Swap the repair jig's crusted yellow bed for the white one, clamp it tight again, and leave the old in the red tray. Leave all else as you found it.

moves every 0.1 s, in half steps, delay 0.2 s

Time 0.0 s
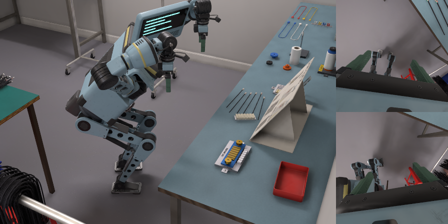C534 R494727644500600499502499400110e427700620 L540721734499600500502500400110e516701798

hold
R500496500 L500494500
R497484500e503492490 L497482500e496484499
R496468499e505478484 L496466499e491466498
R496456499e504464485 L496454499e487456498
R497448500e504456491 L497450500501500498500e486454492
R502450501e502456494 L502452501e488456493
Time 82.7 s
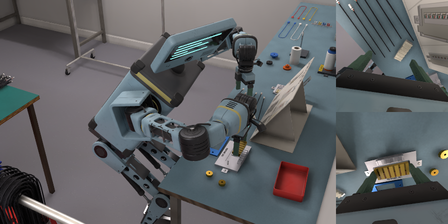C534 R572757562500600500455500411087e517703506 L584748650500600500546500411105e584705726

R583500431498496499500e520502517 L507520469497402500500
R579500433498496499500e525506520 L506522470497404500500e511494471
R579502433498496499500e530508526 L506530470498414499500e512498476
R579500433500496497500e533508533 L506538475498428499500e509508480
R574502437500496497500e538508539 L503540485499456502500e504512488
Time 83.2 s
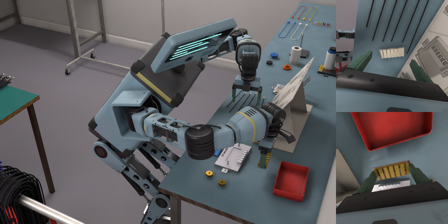C534 R594757543499600500459500409087e524705511 L586755641500600500598500482105e587704718

R564502447498496499500e538508544 L501532496500484500500e502514497
R542508464e527508534 L500516500e504508501
R524512480498498499500
R510510490
hold
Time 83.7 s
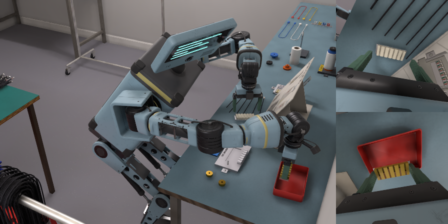C534 R609758531499600500462500408087e532708521 L587762639500600500600500502105e589707716

hold
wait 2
R503516500 L497514500499502502500
R504532498 L496528499499504502500
R505540496 L496536499
R503536495500498500500 L498534499
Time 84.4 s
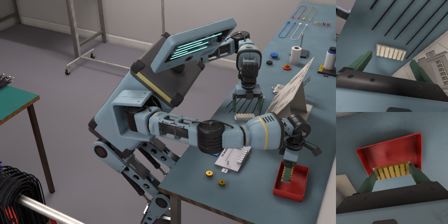C534 R609761531500600500462500408087e533710521 L586764639500600500600500501105e589709717

R502528497 L500528500
R500520500 L500520500
R500510500 L500510500
hold
hold
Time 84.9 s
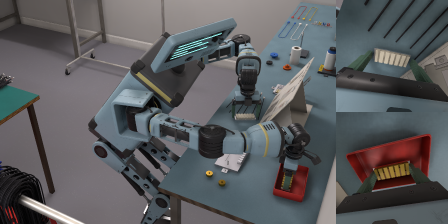C534 R610769530500600500463500407087e533714521 L586771639500600500600500500105e589712717

L500500500500500500460
L500500500500500500460
L500500500500500500460
L500500500500500500460
L500500500500500500490
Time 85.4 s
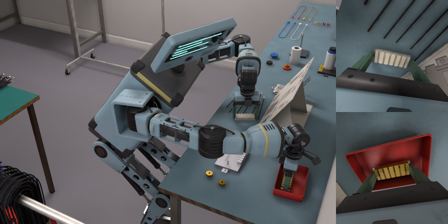C534 R610769530500600500462500407087e534714521 L586771639500600499600500500087e589712717

L500500500500500500490
L500500500500500500490
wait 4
R500502500500500500511
hold
hold
hold
R500488500
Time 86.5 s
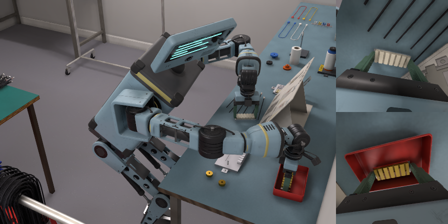C534 R610769530499600500462500407098e533714521 L586771639500600499600500500087e589712717

R500468500
R493446500500496500500 L500488500
R480432501500488500500e480460483 L500466500
R456442496500474500500 L495446489500510500500
R425472492500456500500 L489434470500526500500e506464470
R408494489502446501500 L482444446500544500500
